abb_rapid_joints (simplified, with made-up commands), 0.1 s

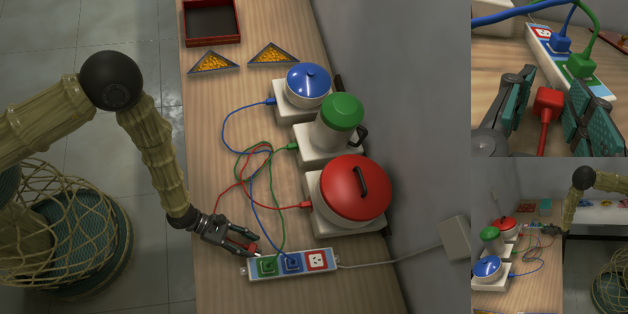R joints 108 -10 -16 110 37 61 -163, 772 -430 38, 74 -60 -31, -63 -77 -1, 42. Torso joints 697. Camera 661 -609 1092, 14 41 -90, 95 -32 1
MoveAbsJ [107.7,-10.2,-16.3,110.4,36.8,61.1,-162.8], v10, fine, tool0;
g_MoveTo 42.2;
Set_torso [697.0];

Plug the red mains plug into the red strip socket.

MoveAbsJ [107.6,-10.1,-16.3,110.4,36.7,61.1,-162.7], v10, fine, tool0;
g_MoveTo 2.4;
